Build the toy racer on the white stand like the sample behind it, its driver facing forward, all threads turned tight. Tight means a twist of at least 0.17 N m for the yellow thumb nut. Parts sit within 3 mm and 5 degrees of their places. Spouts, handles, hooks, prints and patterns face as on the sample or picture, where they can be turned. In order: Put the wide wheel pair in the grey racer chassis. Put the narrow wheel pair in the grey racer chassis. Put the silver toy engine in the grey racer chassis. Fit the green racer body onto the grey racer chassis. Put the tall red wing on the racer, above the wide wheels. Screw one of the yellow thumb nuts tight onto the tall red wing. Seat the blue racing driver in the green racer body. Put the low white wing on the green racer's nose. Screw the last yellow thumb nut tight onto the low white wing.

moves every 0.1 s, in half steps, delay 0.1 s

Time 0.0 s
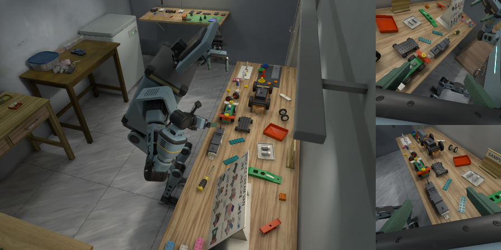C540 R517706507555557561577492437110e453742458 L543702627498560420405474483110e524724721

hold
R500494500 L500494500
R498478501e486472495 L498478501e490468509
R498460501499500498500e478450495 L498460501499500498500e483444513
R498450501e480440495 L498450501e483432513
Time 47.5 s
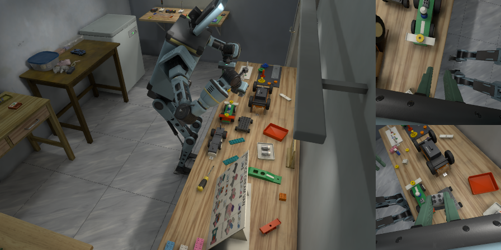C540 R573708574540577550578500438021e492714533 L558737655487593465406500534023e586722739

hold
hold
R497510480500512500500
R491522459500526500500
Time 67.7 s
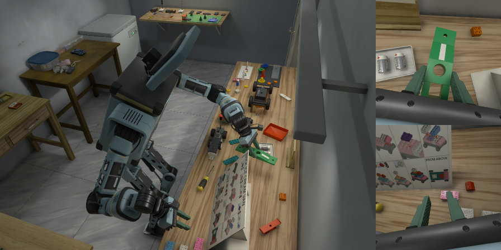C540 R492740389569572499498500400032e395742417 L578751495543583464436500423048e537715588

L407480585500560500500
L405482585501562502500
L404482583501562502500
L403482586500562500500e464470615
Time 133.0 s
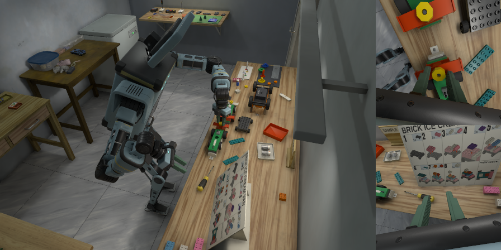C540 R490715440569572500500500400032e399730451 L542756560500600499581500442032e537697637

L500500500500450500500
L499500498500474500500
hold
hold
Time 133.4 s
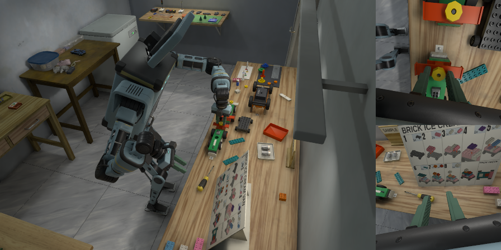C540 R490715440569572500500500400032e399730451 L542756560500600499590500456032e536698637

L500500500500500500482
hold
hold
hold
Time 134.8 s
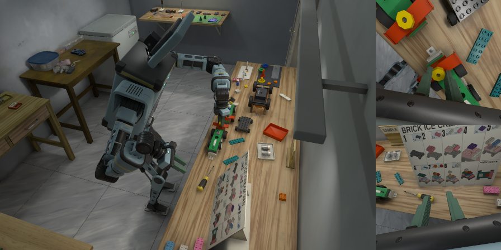C540 R490715440569572500499500400032e399730451 L542756560500600500523500403024e537695637

L500500500500572500500
L501500502500572500500
L501500502500570500500
L501500502500570500500
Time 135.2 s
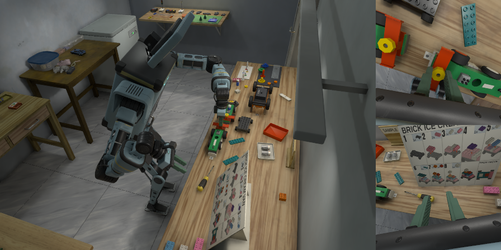C540 R490715440569572500499500400032e399730451 L542757560500600500471500404024e537694637

L501500502500572500500
L501500502500572500500
L501500502500570500500
L501500502500570500500
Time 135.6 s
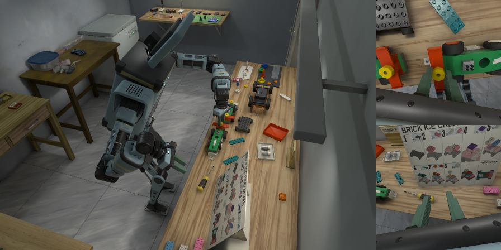C540 R490715440569572500500500400032e399730451 L542757560500600500426499432024e537693637

L501500502499572498500e500488500
L501500502499572498500
L501500502502570499500
L501500502502570499500
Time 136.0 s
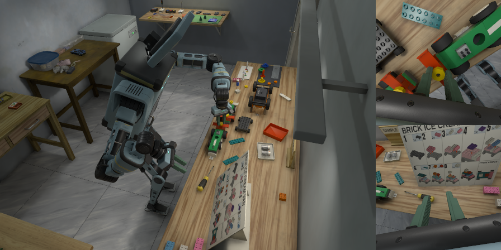C540 R490715440569573500500500400032e399730452 L542757560500600500402500479024e537692636

L501500502500572500500
L502500501500572500500
L502500501500572500500
L502500501501570498500
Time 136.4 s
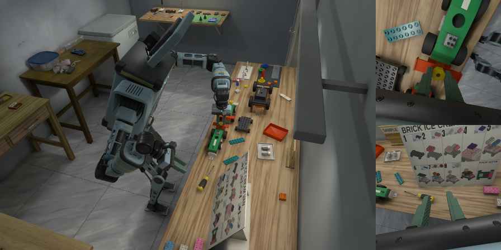C540 R490715440569572500500500400032e399730452 L542757560499600500405500532024e537691636

L502500501501570498500
L502500501500570500500
L502500501500570500500
L502500501499570498500
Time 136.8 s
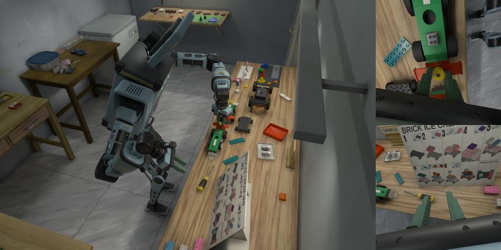C540 R490715440569572500500500400032e399730451 L542757560499600500434500575024e537691636

L502500501499572498500
L502500501499572498500
L502500501499572498500e502488499
L502500501499572498500
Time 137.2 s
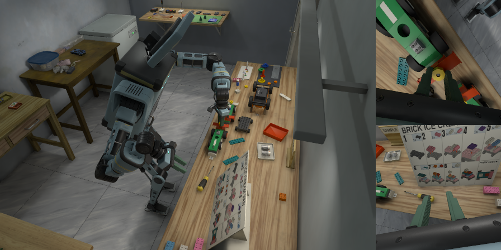C540 R490715440569572500500500400032e399730451 L542757560499600500482500598024e537689636

L502500501499572498500
L502500501499570498500
L502500501499570498500
L502500499499572498500
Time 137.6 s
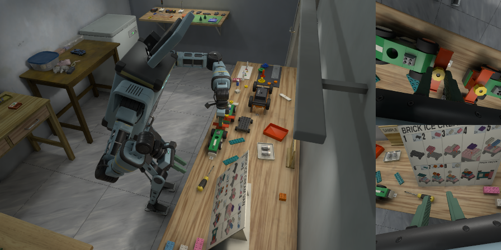C540 R490715440569572499500500400032e399730451 L542757560500600500534500594024e538689636

L502500499500572500500
L502500499500570500500
L501500502500572500500
L500500500500486500500
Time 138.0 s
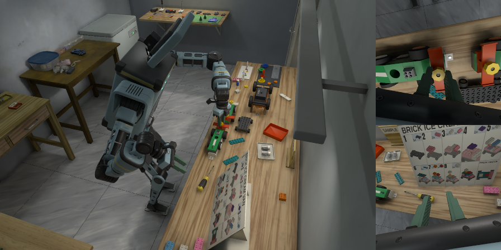C540 R490715440569572500500500400032e399730451 L542757560500600500576500565024e538688636

hold
hold
hold
hold
L502500501500502500500
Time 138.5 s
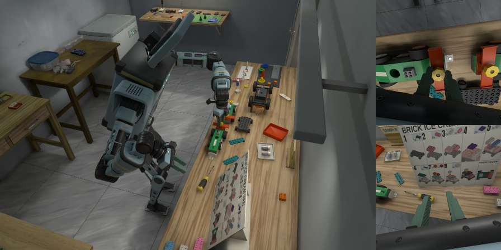C540 R490715440569572500500500400032e399730451 L542757560499600500564501577024e537689636

L502500501500508500500
L500500500500514500500
L500500500500516500500
L498500501500516500500
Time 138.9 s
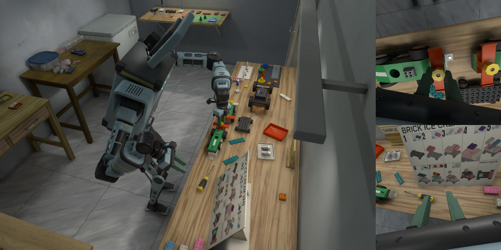C540 R490715440569572500500500400032e399730451 L542757560500600499568501573024e538689636

L498500501500516500500
L498500501500514500500
L498500501500512500500
hold
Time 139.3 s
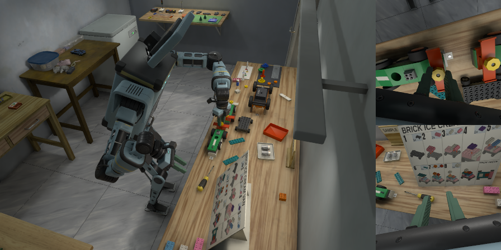C540 R490715440569572500500500400032e399730451 L542757560500600499574500567024e537689636

L500500500500498500500
hold
hold
hold
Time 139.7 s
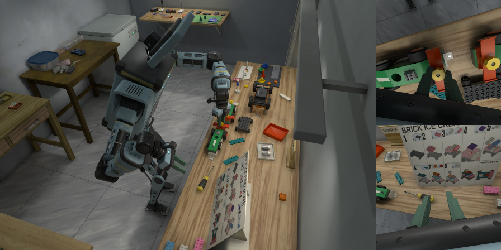C540 R490715440569572500500500400032e399730451 L542757560500600499574500567024e537689636

hold
L500500500500500500511
hold
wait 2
L500494500
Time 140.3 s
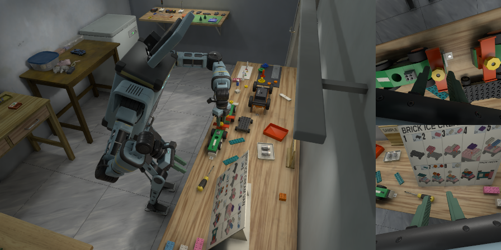C540 R490715440569572500500500400032e399730451 L542757560500600499574500567035e538689636

L499474502
L494456508500496500511
L485458523499486504500
L473470540500474508500
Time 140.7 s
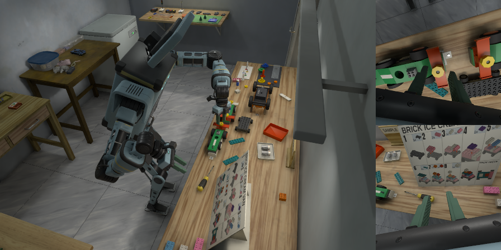C540 R490715440569572500500500400032e399730451 L541750561500600499572501569046e538685639

L457486565499458513500
L442498584500444515500
L432506597501436518500
L430506601499434519500e469506616
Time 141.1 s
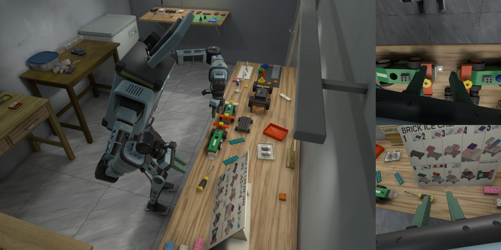C540 R490715440569572500500500400032e399730451 L531748576491600497545506589046e535686657

L430506603499432521500
L430506603501430520500
L434508609501428520500
L442506610499426521500
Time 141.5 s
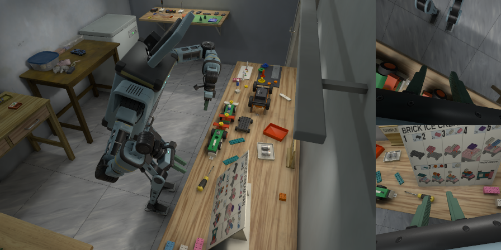C540 R490715440569572500500500400032e399730451 L516749599480597490493509599046e523688685

L455506611500422523500
L471506609500420523500
L491506606497422519500
L508506599494424516500
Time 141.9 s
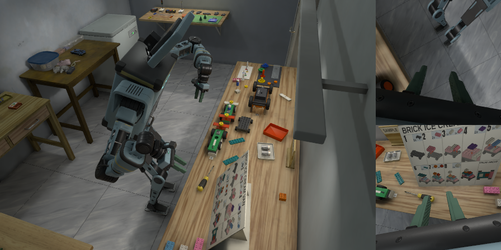C540 R490715440569572500500500400032e399730451 L508750622475594475438504578046e494687711

L524504591488428509500
L541504584484432502500
L557504582483432498500e393486526
L569504579482432496500e413494515
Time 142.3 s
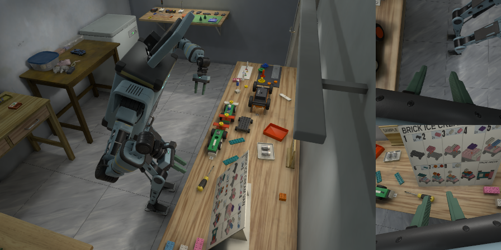C540 R490715440569572500500500400032e399730451 L514751641488589455407505535046e467683720

L584502575482432496500
L595504576481432497500
L603504576481432497500
L609502577482432496500
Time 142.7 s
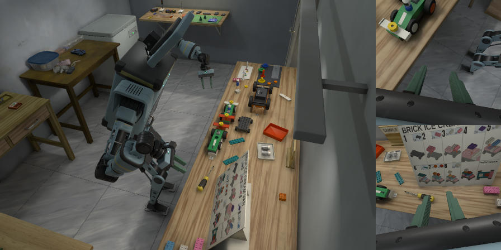C540 R490715440569572500500500400032e399730452 L533752657516581444402508483046e459682721

L611502574482432496500
L609502575482434496500
L602504572482436496500e529512499
L591508563485442498500
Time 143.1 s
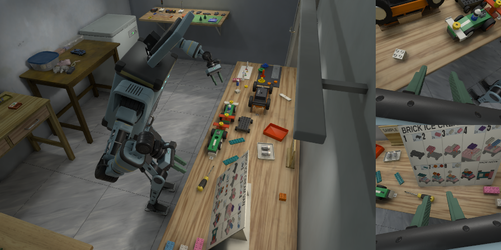C540 R490715440569572500500500400032e399730451 L557752674545574450422505437046e464684721

L570520546489456497500
L545532529493472498500
L524540514498486499500
L510536506
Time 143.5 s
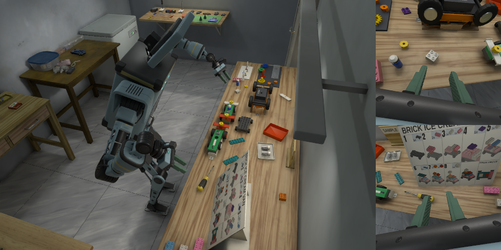C540 R490715440569572499500500400032e399730451 L570758684559570459444500417046e471685720

L502522499
hold
hold
hold
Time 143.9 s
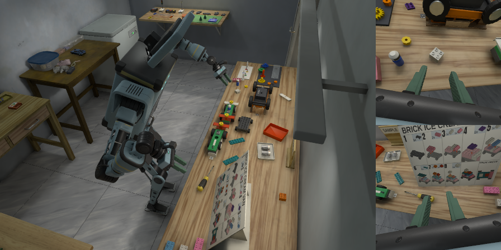C540 R490715440569572500500500400032e399730451 L571762684560570460444500417046e472685719

L514492515503504503500
L529480532504508509500
L546468548509510512500
L555464560512512515500
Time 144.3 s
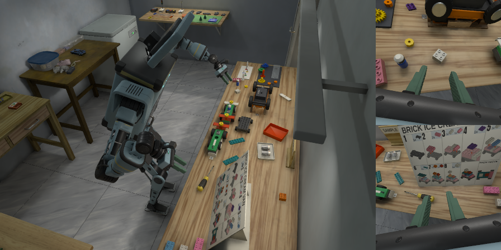C540 R490715440569572500500500400032e399730451 L575759688555573460441500419046e477686718

L558464561512512515500
L553472552510512514500
L544494534507510511500
L536516517506506507500
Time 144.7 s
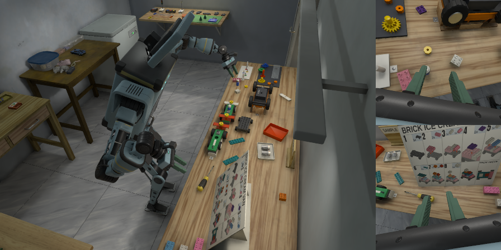C540 R490715440569572499499500400032e399730451 L587752700543581461434500425046e491686713

L524530504
L514532496
L507520496
hold
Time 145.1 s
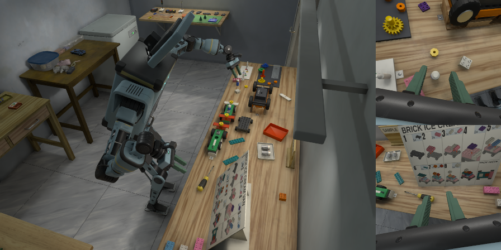C540 R490715440569573500500500400032e399730451 L591758701541583462432500426046e497689709

L500500500
hold
L500502500
L502514499500498500500
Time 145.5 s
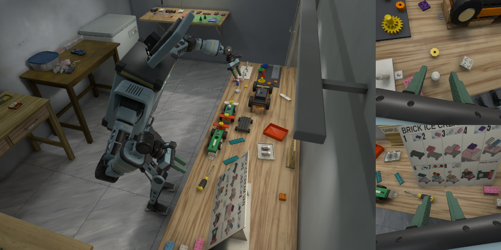C540 R490715440569572500500500400032e399730451 L591758701541583462433500426046e497689710

L502530501500496500500
L502540501e510508491
L501542502e514508490
L502534499
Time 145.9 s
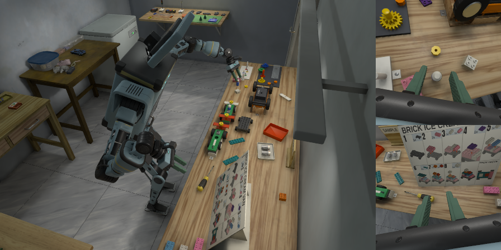C540 R490715440569572499500500400032e399730451 L592765701542583463434500425046e499690708

L500526500
L500514500
hold
hold
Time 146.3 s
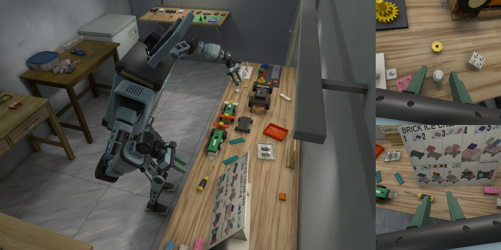C540 R490715440569572500500500400032e399730451 L592769701542583463434500425046e500692707

L500500500500500500466
hold
hold
hold
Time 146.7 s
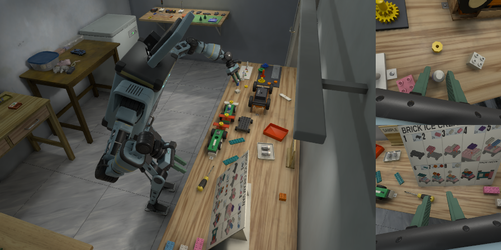C540 R490715440569572500500500400032e399730451 L592769701542583463434500425021e500692707

hold
hold
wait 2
L500476500
L497450497
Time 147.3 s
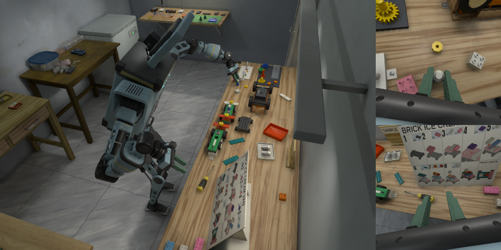C540 R490715440569573500500500400032e399730451 L592768701542583463434500425020e500691707

L494426485
L488416470
L481424445500496500500
L475444420500494500500
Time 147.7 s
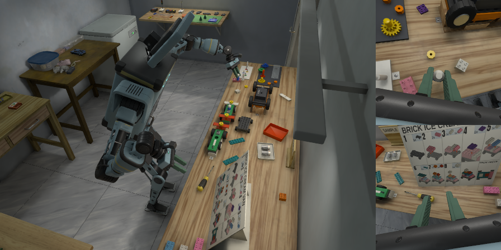C540 R490715440569572499500500400032e399730451 L589750692543583464435501424020e492685712

L467466399500494500500
L464480387498492501500
L463486384498492501500
L460488380500494500500
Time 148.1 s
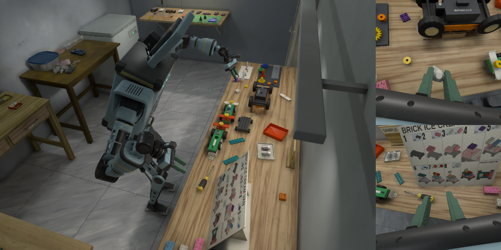C540 R490715440569572499499500400032e399730451 L581745668545583466439501420020e486684715

L460490382500492500500
L460490382498492501500
L462490382499492502500e539492483
L462488382501492502500e550486476
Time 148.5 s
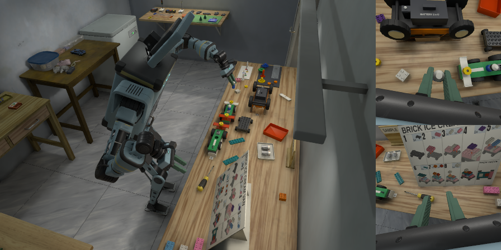C540 R490715440569573499499500400032e399730451 L573744645546583468443500418020e491684713

L462488380500494500500
L460490380498494501500
L460488380498492501500
L460488382500492500500
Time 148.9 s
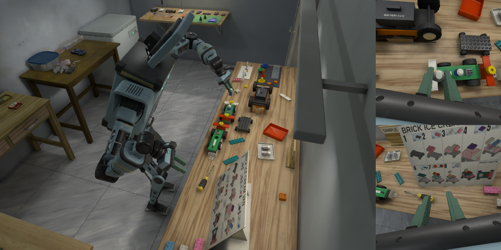C540 R490715440569572499499500400032e399730451 L564741620547583471447500415020e505682704

L460488380500492500500e587490421
L460490380498492501500e586488409
L460488382498492501500e582490395
L460490382498494501500e575494385
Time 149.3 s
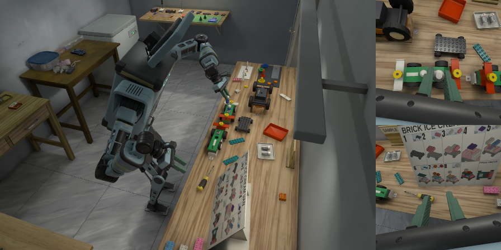C540 R490715440569573499499500400032e399730451 L555738594549583473452500412020e523680685

L460488380500494500500e568494372
L460486380500492500500e557496365
L458488381500492500500e544496362
L458490381498494501500e530498362
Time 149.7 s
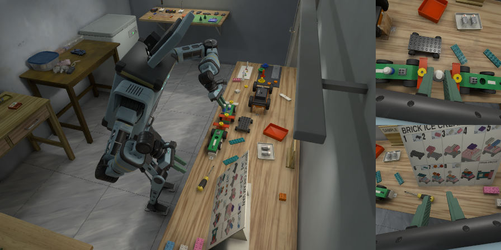C540 R490715440569573499499500400032e399730451 L547736569551583476457500410020e536679656

L458488381498494501500e517496361
L459492385500494500500e505500364
L465506398500494500500e495508381
L469526415498494501500
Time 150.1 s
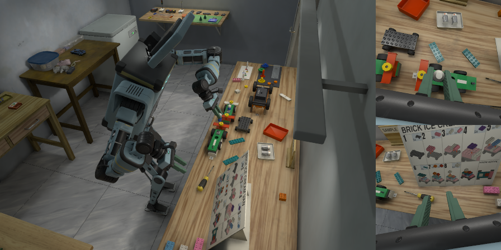C540 R490715440569573499499500400032e399730451 L538735545552583479462500408020e537679627

L480552441498494501500
L488566464500494500500
L493562483500496500500
L499544496
